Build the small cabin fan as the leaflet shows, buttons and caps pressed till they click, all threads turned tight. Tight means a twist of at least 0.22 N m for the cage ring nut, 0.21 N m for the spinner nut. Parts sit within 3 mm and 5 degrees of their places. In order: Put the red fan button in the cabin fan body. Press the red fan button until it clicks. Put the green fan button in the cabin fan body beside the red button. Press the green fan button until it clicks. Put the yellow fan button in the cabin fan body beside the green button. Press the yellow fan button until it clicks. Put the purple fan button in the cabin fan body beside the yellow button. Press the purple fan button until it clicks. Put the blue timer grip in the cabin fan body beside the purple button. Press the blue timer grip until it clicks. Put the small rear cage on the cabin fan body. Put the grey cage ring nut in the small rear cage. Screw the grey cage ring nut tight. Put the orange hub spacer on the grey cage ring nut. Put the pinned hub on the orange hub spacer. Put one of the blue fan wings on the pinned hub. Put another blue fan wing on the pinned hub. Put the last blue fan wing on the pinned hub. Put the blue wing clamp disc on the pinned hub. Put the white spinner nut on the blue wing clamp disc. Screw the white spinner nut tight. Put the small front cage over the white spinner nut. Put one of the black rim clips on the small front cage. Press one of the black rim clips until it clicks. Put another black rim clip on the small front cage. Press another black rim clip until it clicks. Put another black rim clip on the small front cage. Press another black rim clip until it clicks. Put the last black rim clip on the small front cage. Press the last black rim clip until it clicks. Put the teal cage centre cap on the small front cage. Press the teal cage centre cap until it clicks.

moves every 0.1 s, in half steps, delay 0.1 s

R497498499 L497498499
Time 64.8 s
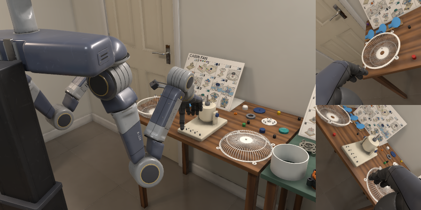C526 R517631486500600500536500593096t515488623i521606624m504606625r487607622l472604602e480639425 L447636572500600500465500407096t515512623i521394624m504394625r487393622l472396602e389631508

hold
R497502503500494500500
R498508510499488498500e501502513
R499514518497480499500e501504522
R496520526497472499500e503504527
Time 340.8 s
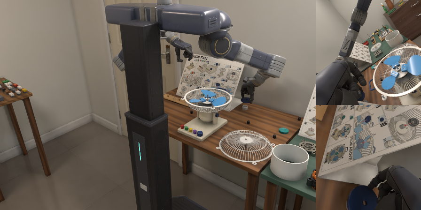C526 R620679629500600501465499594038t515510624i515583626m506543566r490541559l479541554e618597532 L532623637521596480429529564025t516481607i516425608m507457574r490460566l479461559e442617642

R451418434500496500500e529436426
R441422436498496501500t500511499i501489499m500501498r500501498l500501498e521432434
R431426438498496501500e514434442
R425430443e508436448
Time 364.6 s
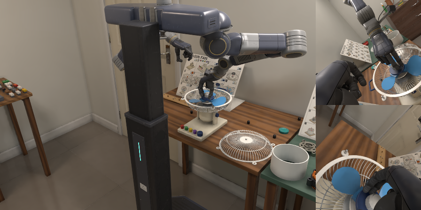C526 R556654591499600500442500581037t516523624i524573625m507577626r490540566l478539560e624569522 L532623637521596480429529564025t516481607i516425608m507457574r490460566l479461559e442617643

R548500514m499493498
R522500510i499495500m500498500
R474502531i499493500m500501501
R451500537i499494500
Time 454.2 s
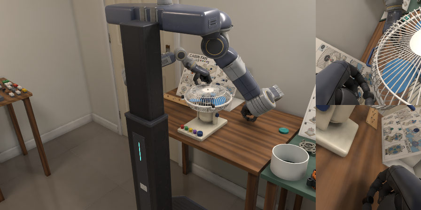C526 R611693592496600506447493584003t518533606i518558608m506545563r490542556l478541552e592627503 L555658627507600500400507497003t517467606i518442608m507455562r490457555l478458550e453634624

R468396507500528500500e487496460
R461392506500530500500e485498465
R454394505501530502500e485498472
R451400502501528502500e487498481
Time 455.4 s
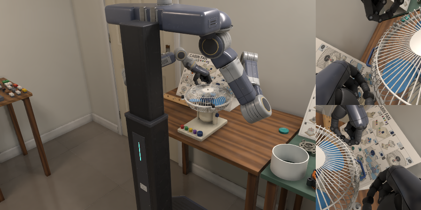C526 R589650594499600507491493599003t518533606i518558608m506545563r490542556l478542551e585629494 L555658627507600500400507497003t517467606i518442608m507455562r490457555l478458550e453635624

hold
hold
R496510495
R494520492
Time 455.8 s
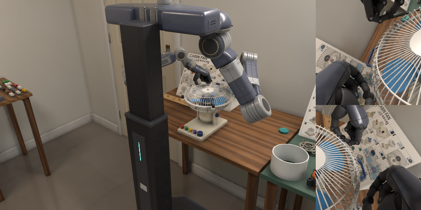C526 R589651594499600507491493599003t518533606i518558608m506545563r490542556l478542551e584629494 L555658627507600500400507497003t517467606i518442608m507455562r490457555l478458550e453635624

R498518495
R503514501 Lt501492496i503511493
R502510504
R502508504
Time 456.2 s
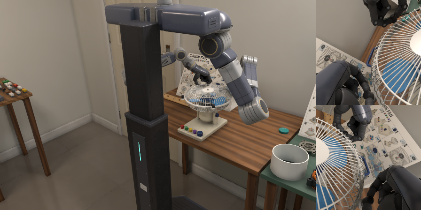C526 R590655594499600507491493599003t518533606i518558608m506545563r490542556l478542551e582630493 L555658627507600500400507497003t518467606i522442608m507455562r490457555l478458550e453635624

R501508502
R497510499
hold
hold
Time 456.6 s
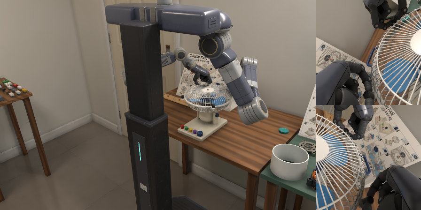C526 R590657595499600507491493599003t518533606i518558608m506545563r490542556l478542551e582630493 L555658627507600500400507497002t517466606i524443608m507455562r490457555l478458550e453635624

hold
R496500495 L499498498
L501498497t502493497i497511493
R496498495 Lt503494498i497510494
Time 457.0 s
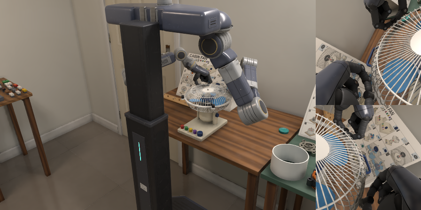C526 R590657595499600507491493599003t517533606i518558608m506545563r490542556l478542551e581630492 L556658627507600500400507497002t517466606i522443608m507455562r490457555l478458550e453635624

Lt503495498i498509495
Lt503493497
Lt503492496i502510494
R496500495 Lt502491496
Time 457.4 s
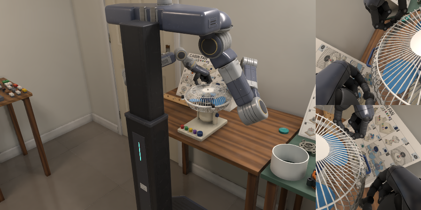C526 R590657594499600507491493599003t517534606i518558608m506545563r490542556l478542551e581630492 L556658627507600500400507497003t518467607i518443608m507455562r490457555l478458550e453635624

R498500495 L502500499
R497500493
hold
hold
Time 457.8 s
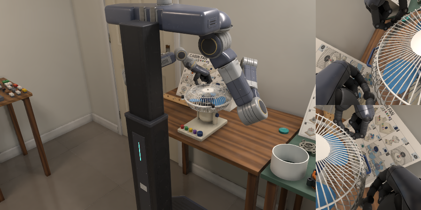C526 R590657594499600507491493599003t517534606i518558608m506545563r490542556l478542551e581630492 L556658627507600500400507497003t518467607i518443608m507455562r490457555l478458550e454635624

hold
R498500495 L504500498
R499500492
L504500498
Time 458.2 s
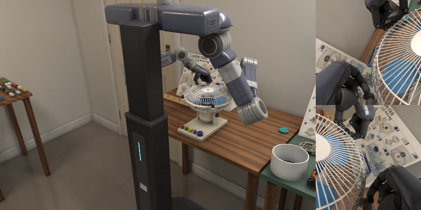C526 R590657594499600507491492599002t517534606i518559609m506545563r490542556l478542551e581630492 L556658627506600500400506497003t518468607i518443608m507455562r490457555l478458550e454635624

Rt500507497i502489493r500501500
hold
hold
R499500492 L504500498
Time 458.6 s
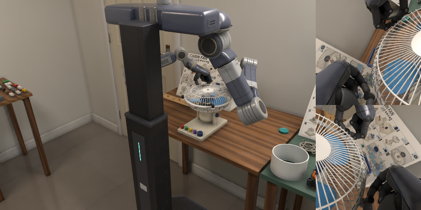C526 R590657594499600507491493599002t517534606i518559608m506545563r490543556l478542551e581630492 L556658627506600500400506497004t518468607i519444608m507455562r490457555l478458550e454635624

R498500490 L505500498
L505500498
hold
hold
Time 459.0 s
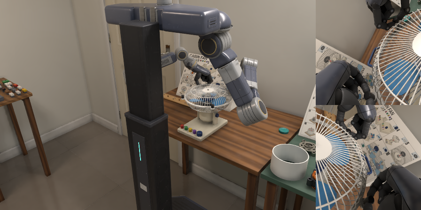C526 R590657593499600507491493599002t516534606i518559608m506545563r490543556l478542551e581630491 L557658627507600500400507497004t518468607i518444608m507455562r490457555l478458550e455635624

hold
hold
R498498496 L500500500
L502500499
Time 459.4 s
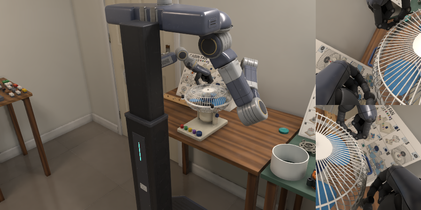C526 R590657593499600507491493599003t516534606i518558608m506545563r490543556l478542551e581630491 L557658627507600500400507497003t518468607i518443608m507455562r490457555l478458550e455635624

hold
hold
hold
R497500499
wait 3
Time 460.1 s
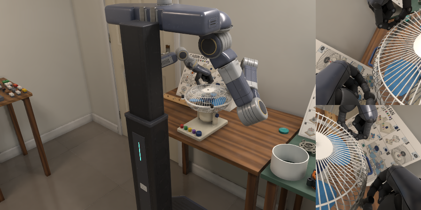C526 R590657592499600507491493599003t516534606i518558608m506545563r490543556l478542551e581630491 L558658627507600500400507497003t518468607i518443608m507455562r490457555l478458550e456635625

Rt502507497i502489493
Lt501490495i502509495
hold
hold
Rt500504498i501494497
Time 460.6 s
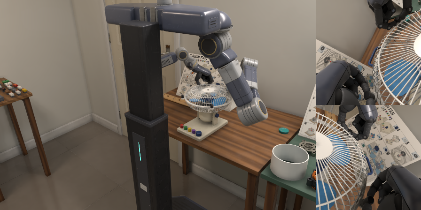C526 R590657593499600507491493599003t517533607i518558608m506545563r490543556l478542551e581630491 L558658627507600500400507497003t519468607i519443608m507455562r490457555l478458550e455635625

Rt500501500i500500501
Rt500499500i500502500
Rt500497501i500503500
Rt500495501i500504499
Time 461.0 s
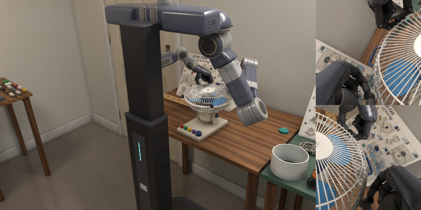C526 R590657592499600507491493599005t517532607i518560608m506545563r490543556l478542551e581630491 L558658627507600500400507497003t519467607i519443608m507455562r490457555l478458550e455635625

Rt500493501i499507500m500499503r500499502l500499501
Rt500496500i499506500m500500506r500498504l501498505
Rt500499499m500500506r500499503l500499503
Rm500500506r500499506l501498503
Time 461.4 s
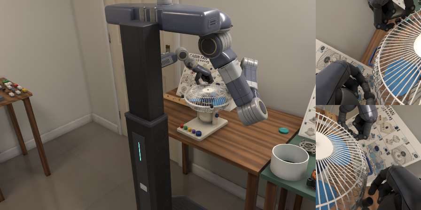C526 R590657593499600507491493599014t517526608i517566608m506544567r490541559l478540554e581630491 L558658627507600500400507497003t519467607i519443608m507455562r490457555l478458550e455635625

Rm500499505l501498503
R499494498m500499504r500499505
R499486498r500500502
R498482501r500500502l500500501
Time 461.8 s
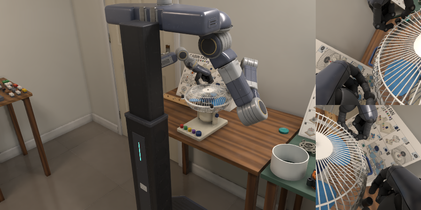C526 R590655592499600507491493599013t517527607i517567608m506543574r490540565l479538558e581630491 L558658627507600500400507497003t519467607i519443608m507455562r490457555l478458550e455635625

R496482506l500500501
R496488515
R495496524l500501501
R494504522
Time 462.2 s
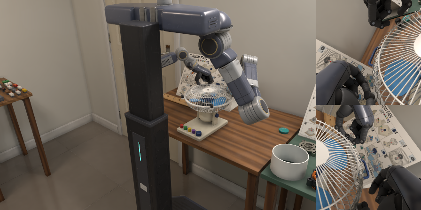C526 R589653595499600507490493599013t517527607i517567608m506543574r490540566l479538558e584630495 L558658627507600500400507497003t519467607i519443608m507455562r490457555l478458550e455635625

R495512509
R499514498
R499512494 L499500498t500490494
R499512494 L502500499
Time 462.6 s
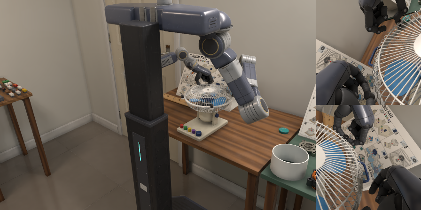C526 R589654597499600507491493599012t517528605i517567608m506543574r490540566l478539559e583630495 L558658627507600500400507497003t519467607i519443608m507455562r490457555l478458550e456635625

hold
R498510496t501497503 L504500498
Rt501496503
Rt502495504
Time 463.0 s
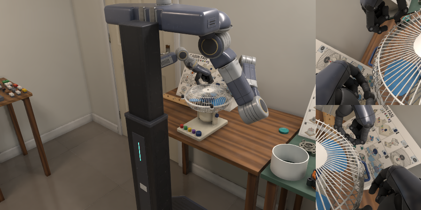C526 R589655596499600507491493599010t516530604i517567608m506543574r490540566l478539559e583630495 L558658627507600500400507497003t518467607i519443608m507455562r490457555l478458550e456635625

R501510497
Rt502494505
hold
Rt502494505
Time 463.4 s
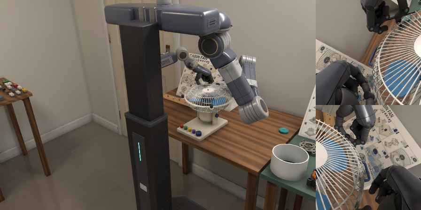C526 R589655596499600507491493599011t517529605i517567608m506543574r490540566l478539559e583630495 L558658627507600500400507497003t518467607i519443608m507455562r490457555l478458550e456635625

R498512496t502493505
R500516496
R499520494
R499524494t502492505
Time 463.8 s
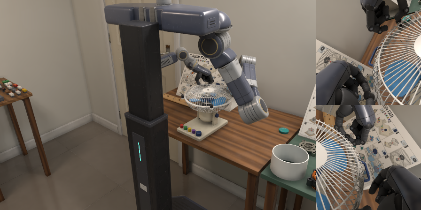C526 R589655596499600507491493599011t517529605i517567608m506543574r490540566l478539559e583630494 L558658627507600500400507497003t518467607i519443608m507455562r490457555l478458550e456635625

R499524494
hold
Rt502489507
Rt503489507
Rt503488507
R500512496
